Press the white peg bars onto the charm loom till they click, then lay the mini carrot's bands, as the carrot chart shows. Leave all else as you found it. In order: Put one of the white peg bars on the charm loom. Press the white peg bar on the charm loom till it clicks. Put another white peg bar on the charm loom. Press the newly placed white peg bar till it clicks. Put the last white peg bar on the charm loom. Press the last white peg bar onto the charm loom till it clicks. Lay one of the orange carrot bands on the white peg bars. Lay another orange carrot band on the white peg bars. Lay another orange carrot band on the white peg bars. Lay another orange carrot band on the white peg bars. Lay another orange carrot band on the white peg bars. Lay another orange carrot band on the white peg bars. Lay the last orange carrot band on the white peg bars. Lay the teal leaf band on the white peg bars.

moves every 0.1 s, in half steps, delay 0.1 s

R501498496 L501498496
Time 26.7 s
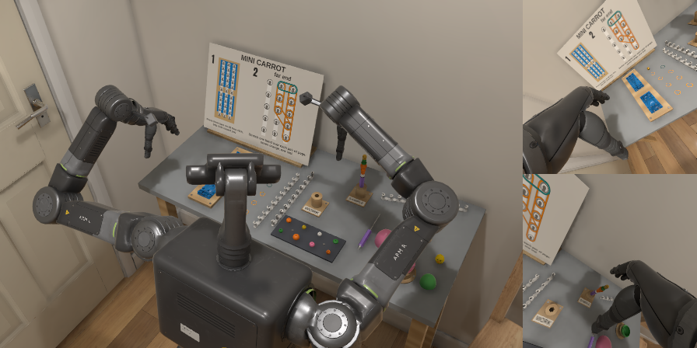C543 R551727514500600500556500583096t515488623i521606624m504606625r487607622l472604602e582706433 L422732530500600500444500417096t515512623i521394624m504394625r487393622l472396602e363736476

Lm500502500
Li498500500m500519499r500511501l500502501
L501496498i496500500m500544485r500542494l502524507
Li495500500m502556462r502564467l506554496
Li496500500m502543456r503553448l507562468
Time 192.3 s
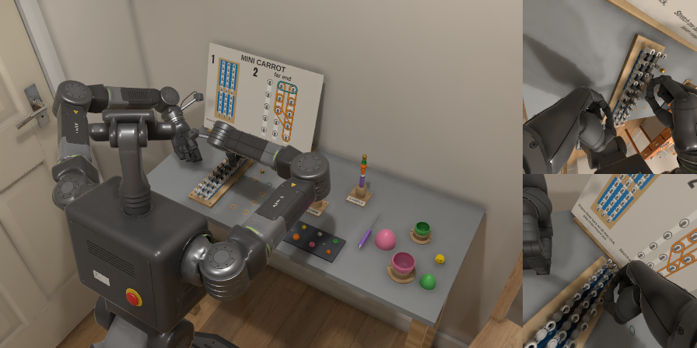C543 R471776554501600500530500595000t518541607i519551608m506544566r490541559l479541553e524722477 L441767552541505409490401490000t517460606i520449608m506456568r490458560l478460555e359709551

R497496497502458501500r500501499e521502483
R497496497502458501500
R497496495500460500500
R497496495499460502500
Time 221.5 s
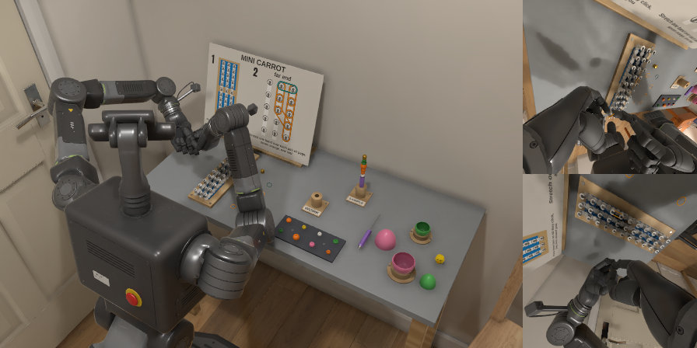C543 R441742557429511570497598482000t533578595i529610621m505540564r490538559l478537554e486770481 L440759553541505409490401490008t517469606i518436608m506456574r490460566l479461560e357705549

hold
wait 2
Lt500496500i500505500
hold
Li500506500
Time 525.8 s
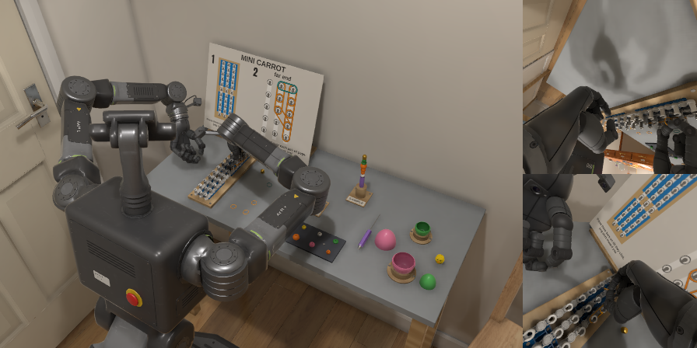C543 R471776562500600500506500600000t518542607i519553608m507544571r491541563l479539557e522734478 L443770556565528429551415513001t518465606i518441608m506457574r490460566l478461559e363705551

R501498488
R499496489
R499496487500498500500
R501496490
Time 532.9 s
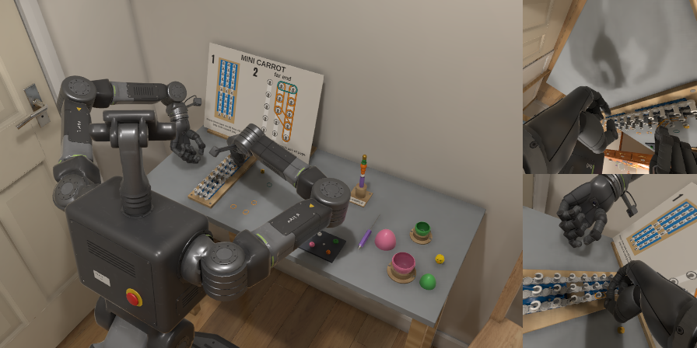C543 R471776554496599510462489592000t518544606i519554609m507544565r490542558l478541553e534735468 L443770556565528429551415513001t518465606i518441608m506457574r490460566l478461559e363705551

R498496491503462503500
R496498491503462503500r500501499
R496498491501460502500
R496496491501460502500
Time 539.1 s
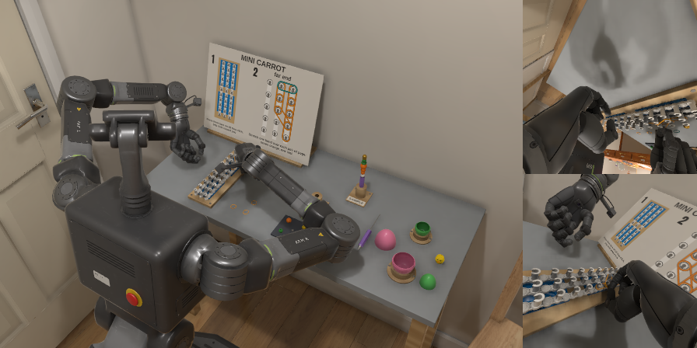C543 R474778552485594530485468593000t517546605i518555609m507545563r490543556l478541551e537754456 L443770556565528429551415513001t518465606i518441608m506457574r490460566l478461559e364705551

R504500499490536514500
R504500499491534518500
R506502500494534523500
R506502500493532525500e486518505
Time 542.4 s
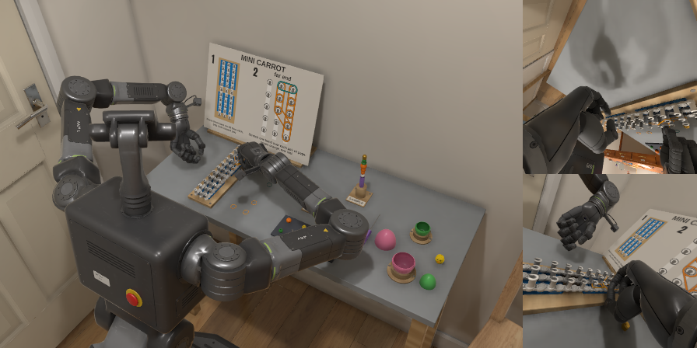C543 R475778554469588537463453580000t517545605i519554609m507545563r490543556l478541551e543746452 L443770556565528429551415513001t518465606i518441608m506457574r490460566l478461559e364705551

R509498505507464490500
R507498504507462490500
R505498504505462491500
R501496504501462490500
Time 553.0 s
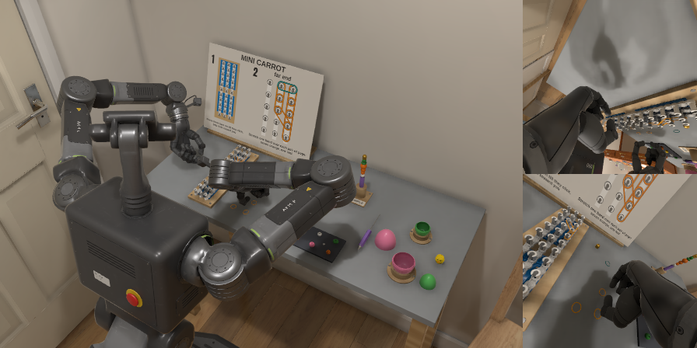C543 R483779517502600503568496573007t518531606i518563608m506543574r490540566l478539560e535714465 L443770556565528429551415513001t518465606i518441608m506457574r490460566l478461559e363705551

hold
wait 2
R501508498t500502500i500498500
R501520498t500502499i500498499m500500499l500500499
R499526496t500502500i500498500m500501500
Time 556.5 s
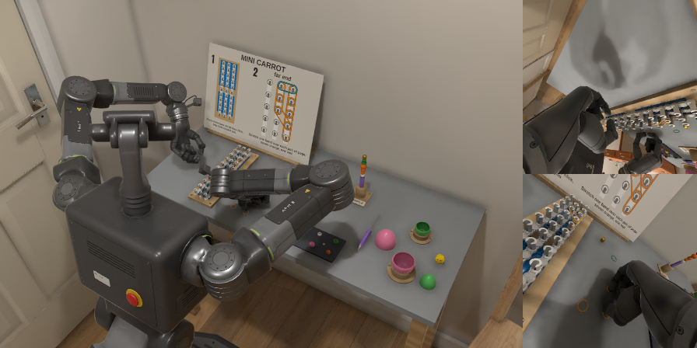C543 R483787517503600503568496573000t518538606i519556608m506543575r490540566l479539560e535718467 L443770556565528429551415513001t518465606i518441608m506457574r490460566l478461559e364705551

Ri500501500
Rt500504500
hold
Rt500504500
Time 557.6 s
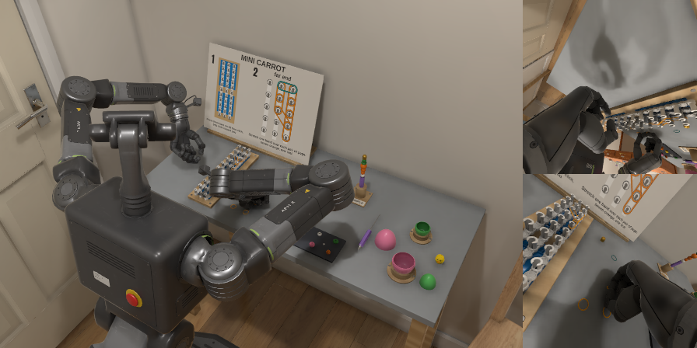C543 R483787517503600503568496573000t518544606i519556607m506543575r490540566l479539560e534718467 L443770556565528429551415513001t518465606i518441608m506457574r490460566l478461559e364705551

hold
Rm500500497r500500497
Rm500500497r500500497l501500497
Rm500500497
Rm500500497r500500497
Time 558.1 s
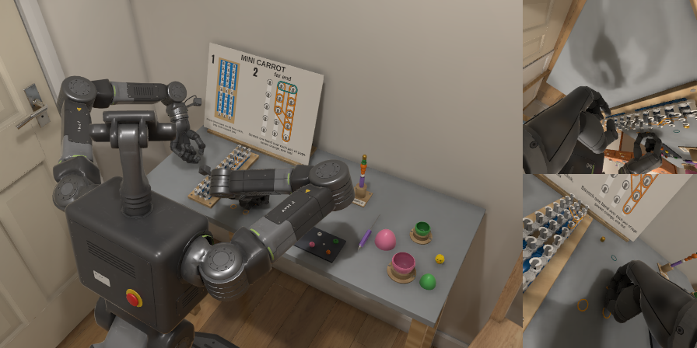C543 R483787517503600503568496573000t518545606i519555607m507544570r490540562l479539556e535718467 L443770556565528429551415513001t518465606i518441608m506457574r490460566l478461559e364705551

Rm500500497r500500497l500500498
Rm500500497l500500498
Rm500500497r500501497
Rm500500497l500501499
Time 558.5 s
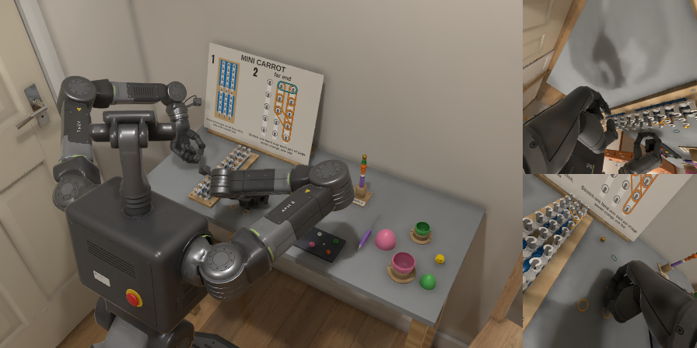C543 R483787517503600503568496573000t518545606i519555607m507544566r491540559l479539553e535718467 L443770556565528429551415513001t518465606i518441608m506457574r490460566l478461559e364705551

Rl500501499
Rm500501498r499501499
R499500498t500503498i500497499r499501499l500501499
R499494498t500502499m500501500r499502500l500501500
R499488498i500498500m500500502
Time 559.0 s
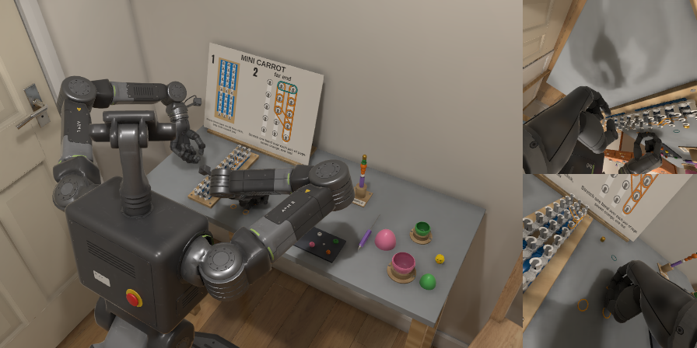C543 R483787517503600503568496573000t518545606i519555607m507544563r490541557l478541551e535718467 L443770556565528429551415513001t518465606i518441608m506457574r490460566l478461559e364705551

R499482498m500500503r500500502l500500502
R501476498t500501500i500499500r500499502
R501464498t500501499m500500503r500499503l501499502
R501454498l501499502
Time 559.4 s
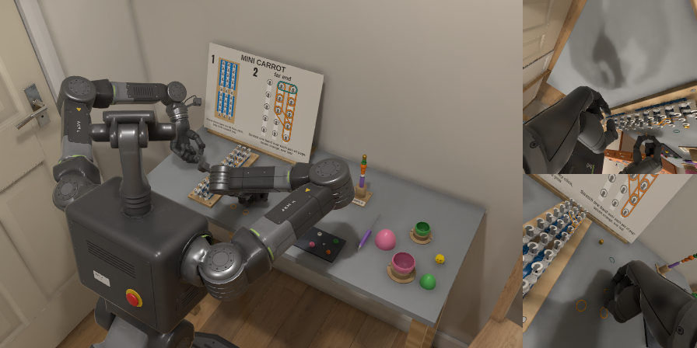C543 R483783517502600503568496573000t518544606i519555608m507544566r490541559l478541553e535717466 L443770556565528429551415513001t518465606i518441608m506457574r490460566l478461559e363705551

R501450498m500499502r500500502e500468492
R501456496m500499502
R501472496r500500501l500500501
hold
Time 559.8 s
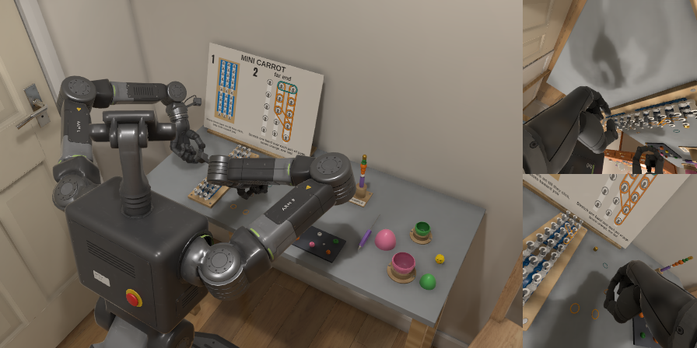C543 R483774517502600503568496573000t518544606i519555608m507543568r490541561l479540555e535711465 L443770556565528429551415513001t518465606i518441608m506457574r490460566l478461559e364705551

hold
Rm500500501r500500501
hold
Rl501500501
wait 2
R497498518
R495498542
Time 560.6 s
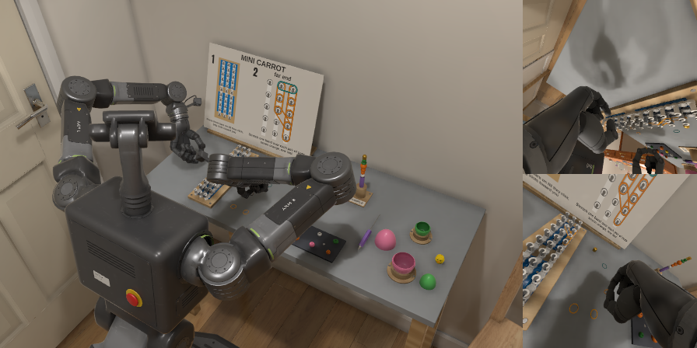C543 R483774517502600503568496573000t518544606i519555608m507543570r490541562l479540556e535711464 L443770556565528429551415513001t518465606i518441608m506457574r490460566l478461559e364705551

R491496570499500502500
R489496586
R485494600499500502500e454502545
R485496606e447500548
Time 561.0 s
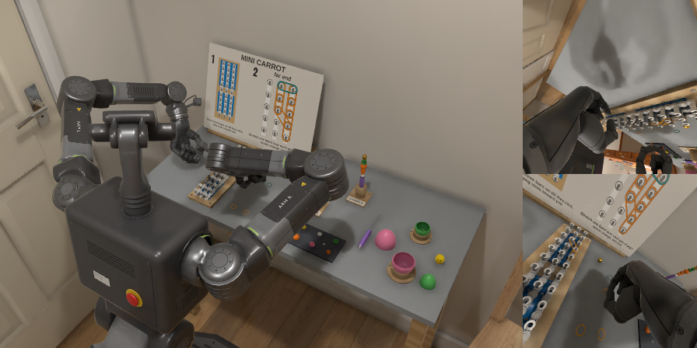C543 R481774529502600502568497573000t518544606i519555608m507543570r490541562l479540556e530712470 L443770556565528429551415513001t518465606i518441608m506457574r490460566l478461559e364705551

R485494608500500500500
R487496608499500502500
R486496604
R487494598
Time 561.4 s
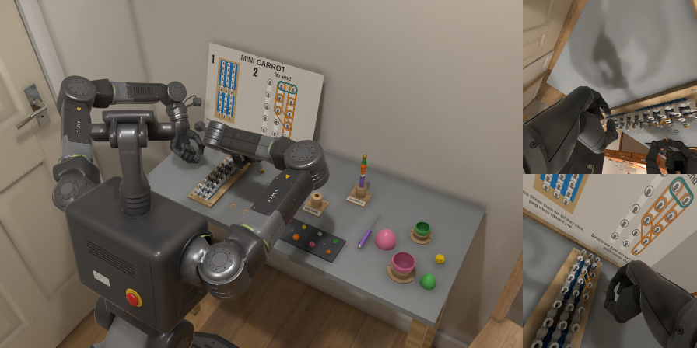C543 R478773550501600500568499573000t518544606i519555608m507543570r490541562l479540556e519713479 L443770556565528429551415513001t518465606i518441608m506457574r490460566l478461559e364705551

R489494578502500501500
R492494558e455530527
R496496530502500501500
R499500510
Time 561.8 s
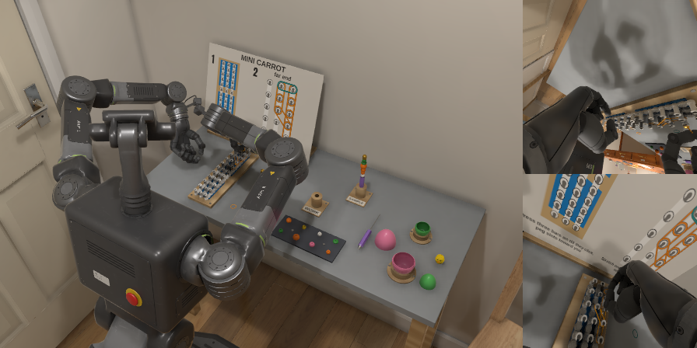C543 R476773567500600500568500573000t518544606i519555608m507543570r490541562l479540556e508717486 L443770556565528429551415513001t518465606i518441608m506457574r490460566l478461559e364705551

hold
hold
hold
hold
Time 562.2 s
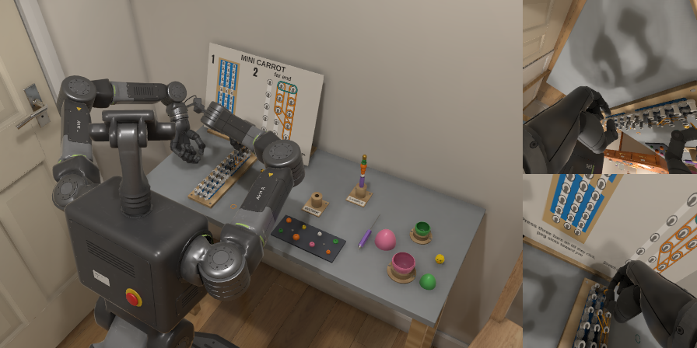C543 R475773569500600500568500573000t518544606i519555608m507543570r490541562l479540556e507719487 L443770556565528429551415513001t518465606i518441608m506457574r490460566l478461559e364705551

R500504500
R498510499e495522505
R498512499e496528505
R499510498e497526503
R497506495
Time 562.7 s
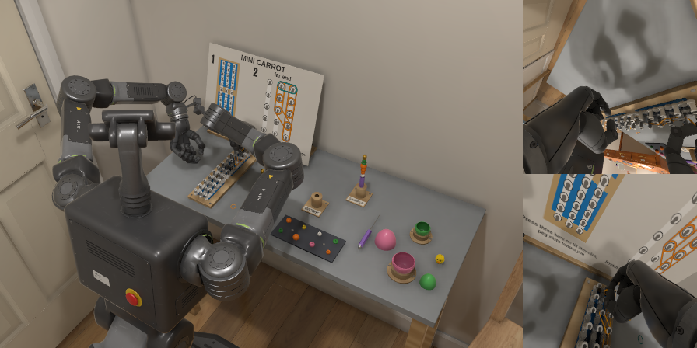C543 R475775569500600500568500573000t518544606i519555608m507543570r490541562l479540556e507722487 L443770556565528429551415513001t518465606i518441608m506457574r490460566l478461559e364705551

R496500491
R493500488
R493498488
R493498488
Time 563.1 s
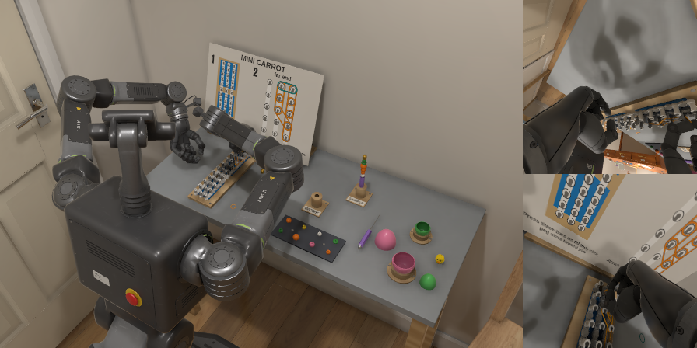C543 R474776568500600501568499573000t518544606i519555608m507543570r490541562l479540556e507723487 L443770556565528429551415513001t518465606i518441608m506457574r490460566l478461559e364705551

R493498488
R493498488
R493498488
R495496488
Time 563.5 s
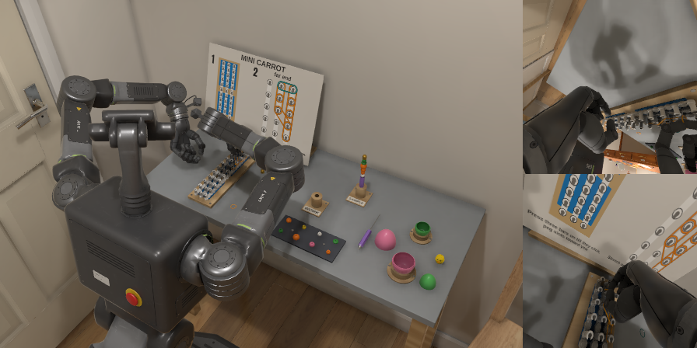C543 R473776566500600501568499573000t518544606i519555608m507543570r490541562l479540556e508723487 L443770556565528429551415513001t518465606i518441608m506457574r490460566l478461559e364705551

R495496488
R495498488500498500500
R495498488500496500500
R497498489500494500500
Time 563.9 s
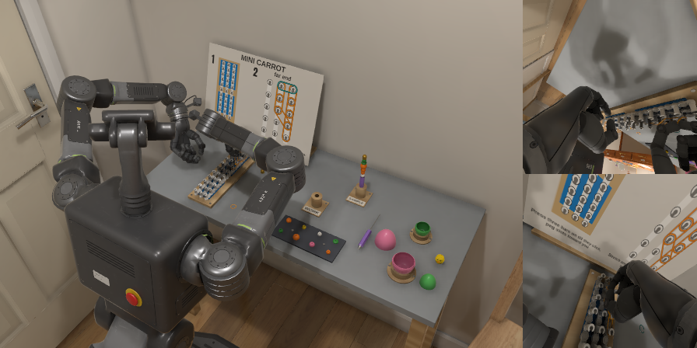C543 R472776565500600501568499573000t518544606i519555608m507543570r490541562l479540556e508723487 L443770556565528429551415513001t518465606i518441608m506457574r490460566l478461559e364705551

R497498489
R498498491500496500500
hold
R501496498
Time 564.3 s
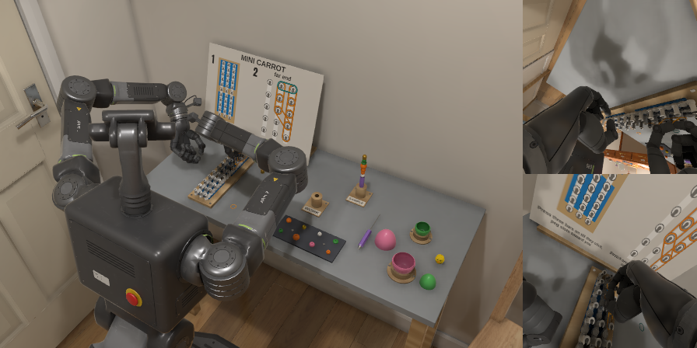C543 R471776563500600500566499575000t518544606i519555608m507543570r490541562l479540556e510724486 L443770556565528429551415513001t518465606i518441608m506457574r490460566l478461559e364705551

hold
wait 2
R499496496505498497500
R498494493508496494500e504508499
R496494491508494492500
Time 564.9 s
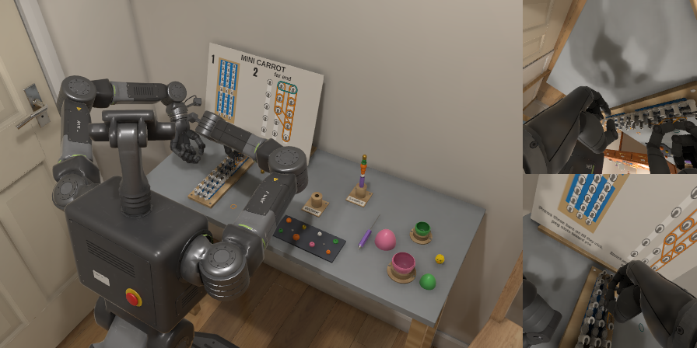C543 R471776563501600501565499576000t518544606i519555608m507543570r490541562l479540556e510723486 L443770556565528429551415513001t518465606i518441608m506457574r490460566l478461559e364705551

R496498491508492494500e507518498
R496496491507492496500
R494498490505492497500t500501500
R494496490505492495500
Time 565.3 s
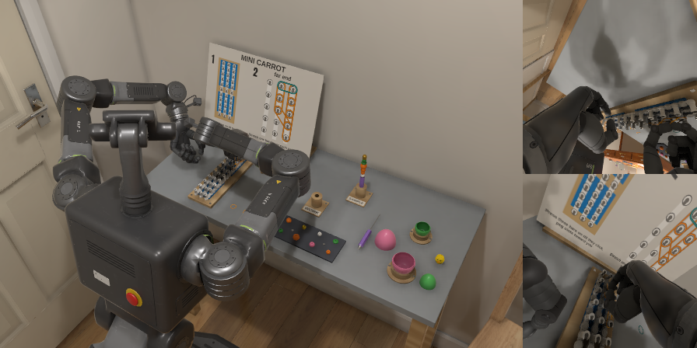C543 R470776562505600507561492579000t518544606i519555608m507543570r490541562l479540556e512726485 L443770556565528429551415513001t518465606i518441608m506457574r490460566l478461559e364705551

R494498492505492495500
R498496493
hold
hold
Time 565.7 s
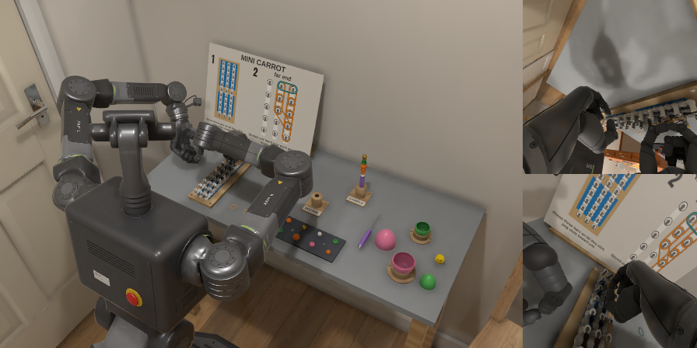C543 R470776561507599510557488581000t518544606i519556609m507543570r490541562l479540556e513726484 L443770556565528429551415513001t518465606i518441608m506457574r490460566l478461559e364705551

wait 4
R499498498500498500500
R499496498500490500500t500503498i500496497l500500499
R499496498500482500500t501504498i501495497m500500497r500500497l500500498
R501496496500472500500
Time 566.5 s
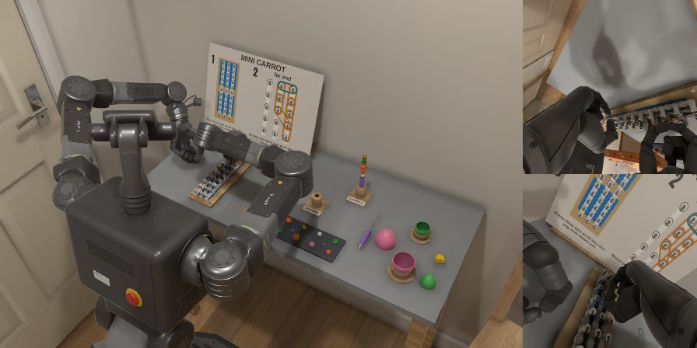C543 R469776561507599510555488582000t518544606i518556608m507543570r490541562l479540556e513726484 L443770556565528429551415513001t518465606i518441608m506457574r490460566l478461559e364705551

R499496496500464500500m500500497l501501498
R499496496498460501500t500503498i501495497m500500497r500501497l501501498
R499496498498458501500m500500497l500501498
R499496498499458502500r500501497l500500498e528498481
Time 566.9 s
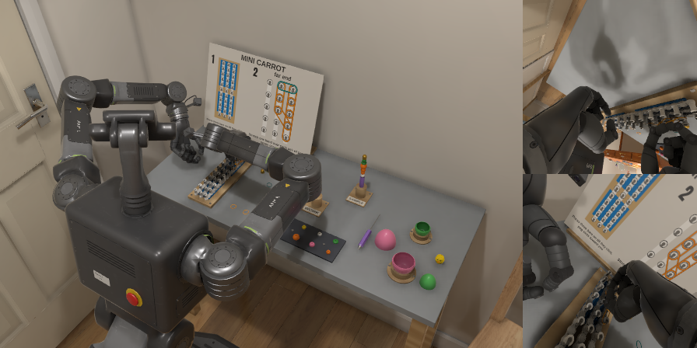C543 R469776561505599510536489593000t518545606i519556608m507543566r490541559l479541554e519726481 L443770556565528429551415513001t518465606i518441608m506457574r490460566l478461559e364705551

R497498497499458502500m500501498l500501498
R497496497500458500500r500501498
R499496498500458500500l500501499
R497496497498458501500m500501499
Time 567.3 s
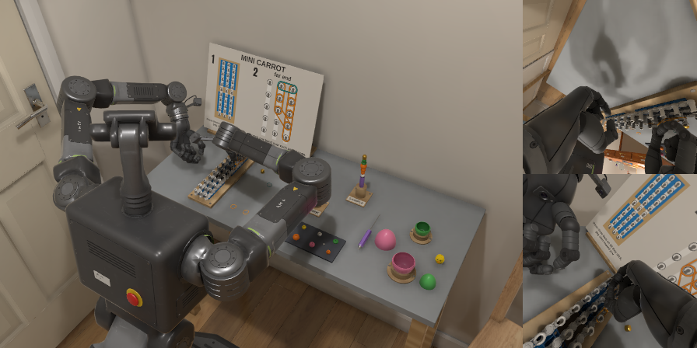C543 R469776561501599510508490599000t518545606i519556608m507544563r490542556l478542551e524726477 L443770556565528429551415513001t518465606i518441608m506457574r490460566l478461559e363705551

R497496495498460501500
R497496497499460502500
R497496495499458502500
R497496495500458500500e506504493
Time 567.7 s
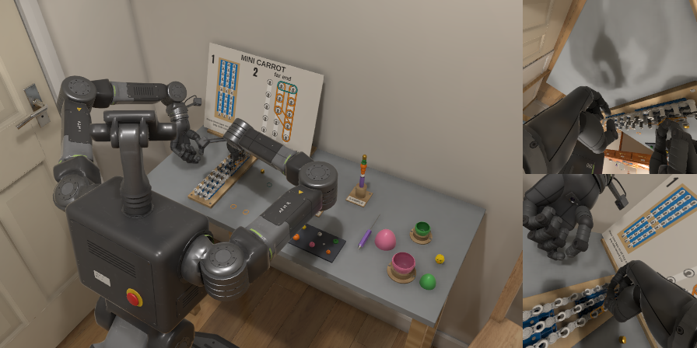C543 R469776561499600509481491598000t518545606i519556608m507545562r490543556l478542551e527727474 L443770556565528429551415513001t518465606i518441608m506457574r490460566l478461559e363705551

R495496495500458500500
R495498495502458501500
R493498494499458502500
R495496495499458502500
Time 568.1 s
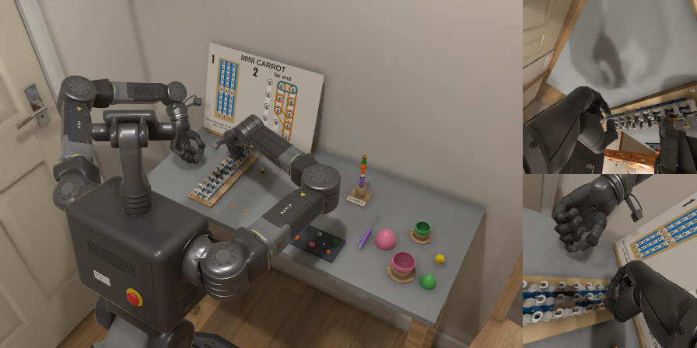C543 R468776561496600508454491588000t518545606i519556608m507545562r490543556l478542551e529729473 L443770556565528429551415513001t518465606i518441608m506457574r490460566l478461559e363705551

R493496494500458500500
R493498494500458500500
R493498494500460500500
R493496494499466502500
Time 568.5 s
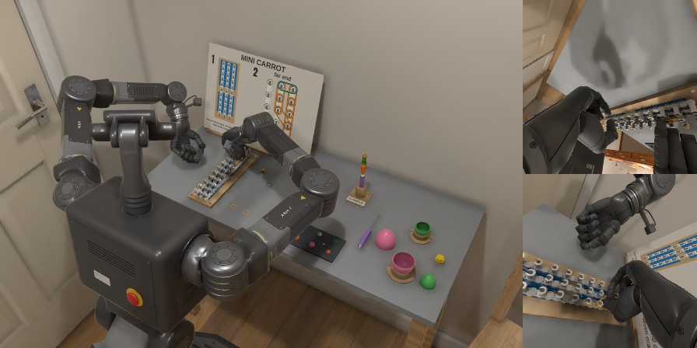C543 R468776561494600507431491572000t518545606i519556608m507545562r490543556l478542551e527733474 L443770556565528429551415513001t518465606i518441608m506457574r490460566l478461559e363705551

R494496492499472502500
hold
R494498492500492500500
hold
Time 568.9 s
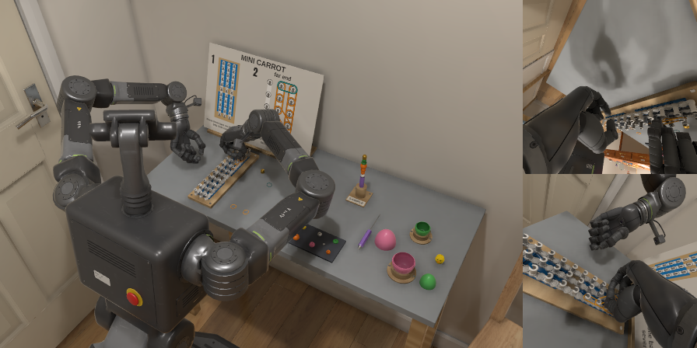C543 R468776561492600505419491558000t518545606i519555608m507545562r490543556l478542551e524736476 L443770556565528429551415513001t518465606i518441608m506457574r490460566l478461559e363705551

hold
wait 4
R496498491503500505500t500504497i501494497
R499498489506500510500
R499500489506500510500e511512489
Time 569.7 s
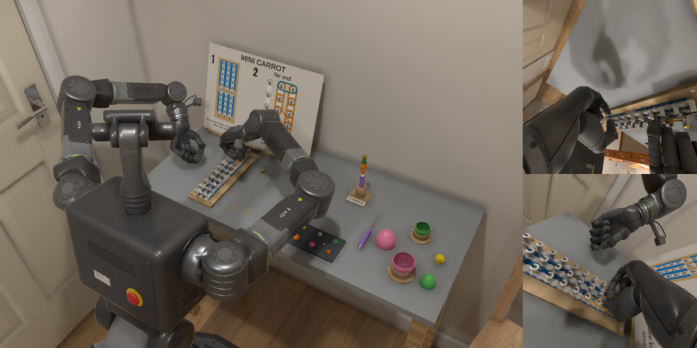C543 R467776561492599506419490557000t518545606i519555608m507545562r490543556l478542551e525736476 L443770556565528429551415513001t518465606i518441608m506457574r490460566l478461559e363705551

R496500491504500507500
R496502493
R496504493
R496504493499498502500
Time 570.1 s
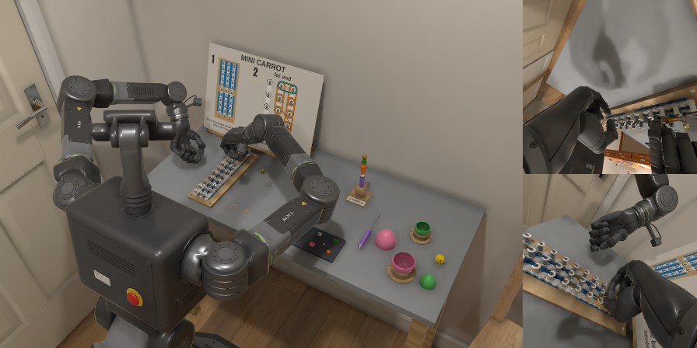C543 R468776561487599510420483557000t518545606i519555608m507545562r490543556l478542551e527738474 L443770556565528429551415513001t518465606i518441608m506457574r490460566l478461559e363705551

R496504493
hold
R496500493500500500500
hold
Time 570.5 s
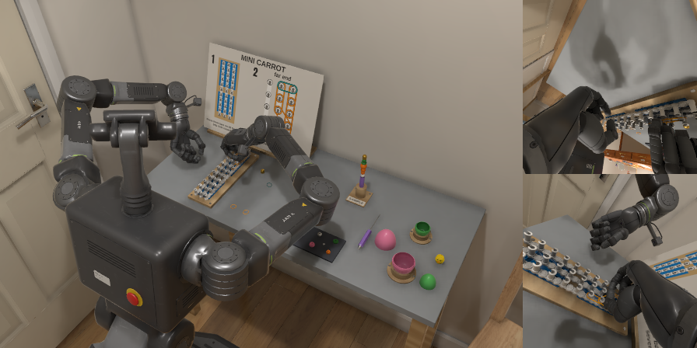C543 R468777561486598510419483557000t518545606i519555608m507545562r490543556l478542551e527739473 L443770556565528429551415513001t518465606i518441608m506457574r490460566l478461559e363705551

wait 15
R496502493
R496502493499500498500
R498502491
R498500491
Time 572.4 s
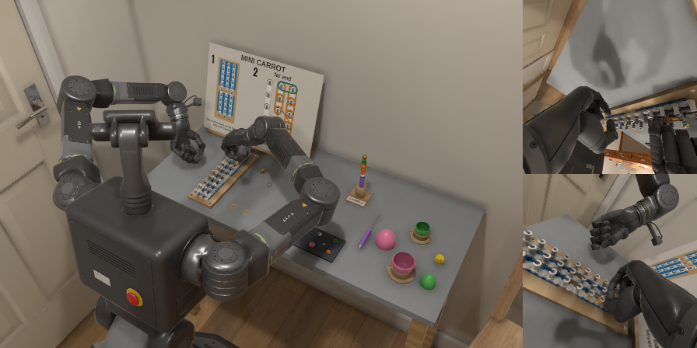C543 R468777560486599510420483557000t518545606i519555608m507545562r490543556l478542551e527739473 L443770556565528429551415513001t518465606i518441608m506457574r490460566l478461559e363705551

R501500490499498502500
R501500490
R501500488501500502500
R501498488501500502500
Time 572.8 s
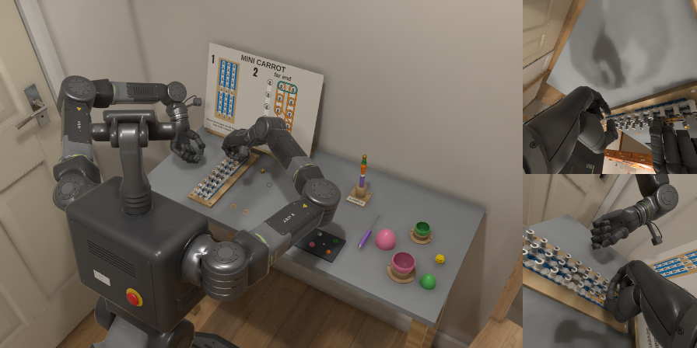C543 R469778560486598510419482557000t518545606i519555608m507545562r490543556l478542551e528740473 L443770556565528429551415513001t518465606i518441608m506457574r490460566l478461559e363705551

R503498488
R503498488
R503500488
R503500488499498502500
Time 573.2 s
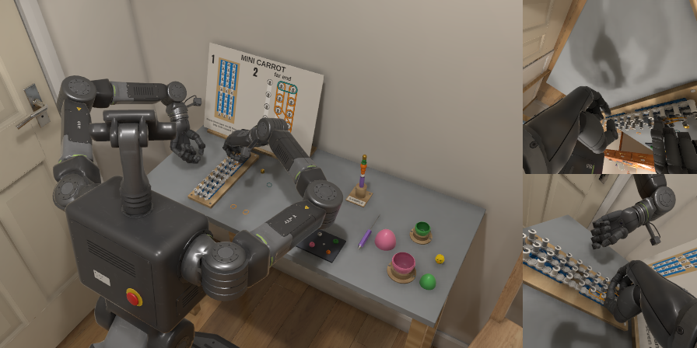C543 R470777559485598511420481557000t518545606i519555608m507545562r490543556l478542551e529740471 L443770556565528429551415513001t518465606i518441608m506457574r490460566l478461559e363705551

hold
R503500488499500502500
R503500488
R503500488500500500500
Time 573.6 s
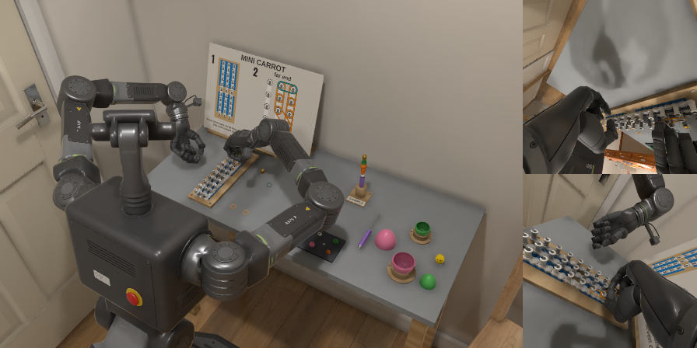C543 R470777559483598512420480556000t518545606i519555608m507545562r490543556l478542551e529741471 L443770556565528429551415513001t518465606i518441608m506457574r490460566l478461559e363705551

R503500488
R506500487500500500500
hold
hold
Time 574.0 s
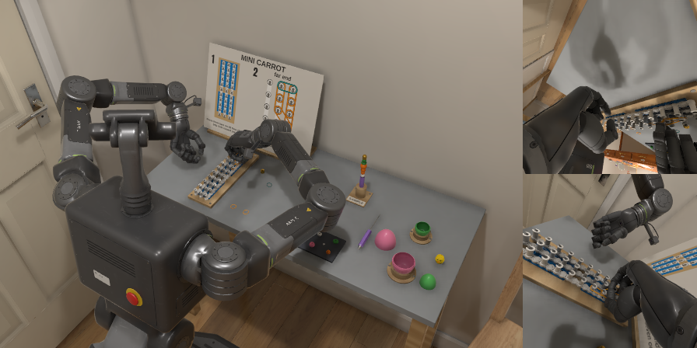C543 R471777558483598512420479557000t518545606i519556608m507545562r490543556l478542551e530741470 L443770556565528429551415513001t518465606i518441608m506457574r490460566l478461559e363705551

Rt501504498
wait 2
Rt501502498i501496497m500500501r500500501l500500501
R501502490t500493501i500503498m500499505r500499504l501498502
Rt499482501i499511499m500497508r500498509l501499505
R503502488499498498500t499479501i499512499m500499507r500499506l500498504
Rt500481502i499510499m500500506r500499503l500499503
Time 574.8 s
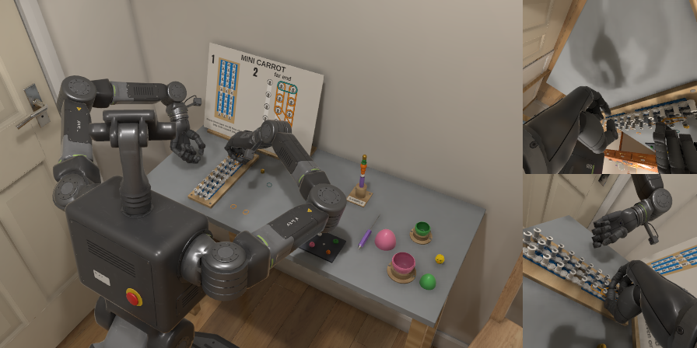C543 R472777558483598512420479557000t517541606i518562609m507544567r490542560l479541553e531741469 L443770556565528429551415513001t518465606i518441608m506457574r490460566l478461559e363705551

R502500492497500497500t500491501i499506498m500501505r500500502
R500500492t500497500i500503498l500500502
Ri500500498
R500498492r500500502
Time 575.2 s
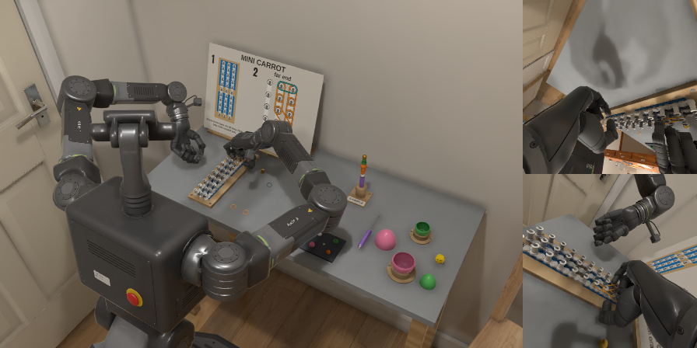C543 R473778557485598511420481557021t517523607i516574607m507544574r490541564l478540556e531741469 L443770556565528429551415513001t518465606i518441608m506457574r490460566l478461559e363705551

R500498492499498498500i500498500l500500502
R500500492i500497500r500499501
hold
R500500494498500499500i500496499l501499501
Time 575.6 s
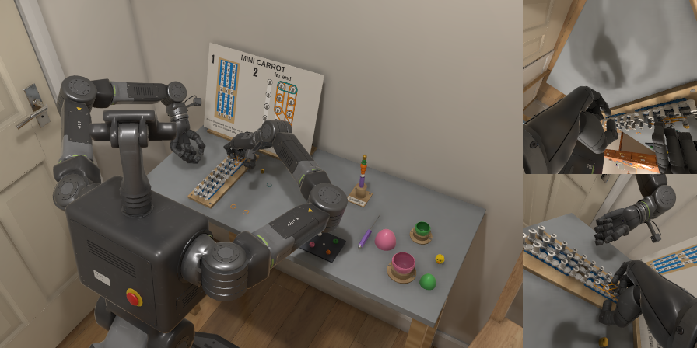C543 R473778557486598510420482557021t517523607i516574608m507544574r490541566l478540559e531740469 L443770556565528429551415513001t518465606i518441608m506457574r490460566l478461559e363705551

R502500492497500497500i500496499
Ri501496499
R500500492i501496499
R500502492i501496499
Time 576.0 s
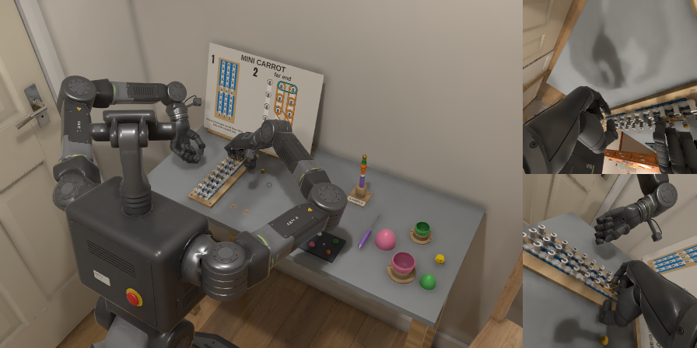C543 R473778556487599509420484557020t517523607i517572608m507544574r490540566l479539560e531740469 L443770556565528429551415513001t518465606i518441608m506457574r490460566l478461559e363705551

R502502492499498498500i501496499
R502502492i501496499
R502502492497498497500i501495499
R500502492
